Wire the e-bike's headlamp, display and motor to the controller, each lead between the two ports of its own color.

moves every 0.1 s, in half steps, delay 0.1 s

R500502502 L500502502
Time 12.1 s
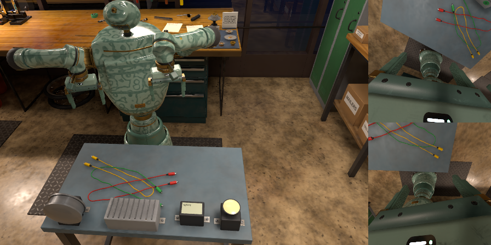C540 R394660470499600501402499481110e328619496 L478649467500600499402499481110e522614522

R500498502 L500498502
R500486504e503474508 L500486504e491466511
R498470504e504456514 L498470504e486446518
R498456504498500500500e504444516 L499454506498500500500e482434518
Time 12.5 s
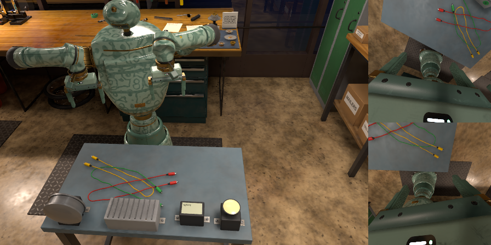C540 R395658470499600501402500481110e328618497 L478647467500600499402500481110e522612522

R498448504e506440517 L498448504e480436516
R502450502e508440515 L500450500e482438514
R502454502e508442515 L500454500e483442512
R500458500e506444513 L500458502e485446510
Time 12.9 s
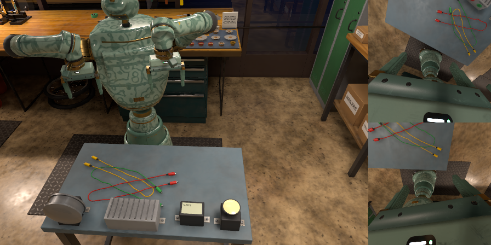C540 R395647471499600500402499481110e329607499 L478636467500600499402499482110e519600525

R498456500e506444513 L500456502e485446510
R500460502e505446511 L500460502e487450508
R500460500e505446511 L500460500e487450508
R502458500e505444511 L502460500e485448508
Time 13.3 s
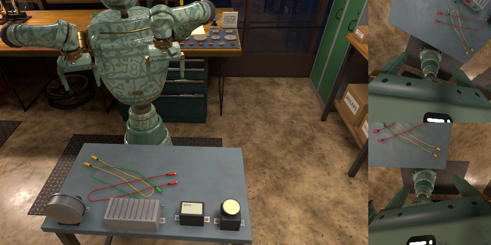C540 R394638471499600500402499481110e329597501 L478627467499600499402499481110e517590527

R500460500e505444511 L500460500e485450508
R500462500e505446511 L500462500e487452506
R500468500502500500500e505452507 L500470500e490458503
R500480500e503462506 L502482500e494466503
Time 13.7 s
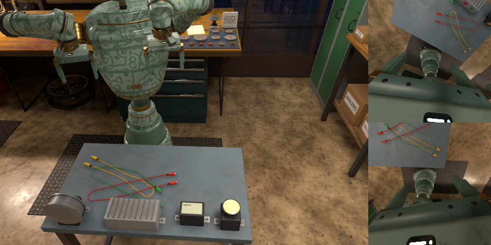C540 R394629470499600500402499481110e330587503 L478618467499600499402499481110e515581528

Re502476504
hold
hold
R500502502
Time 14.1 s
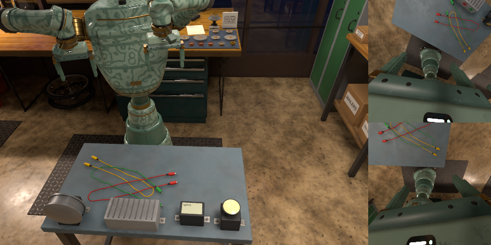C540 R394628470499600501402499481110e330583503 L478617467499600499402499482110e515578528

hold
hold
B502501503
B504503508
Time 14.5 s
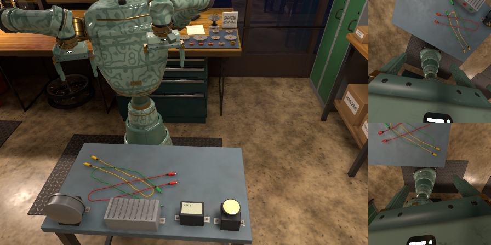C540 R394628470499600501402499481110e330583503 L478616467499600499402499482110e515578528

B507506513
B509509518
B512511523
B514512528
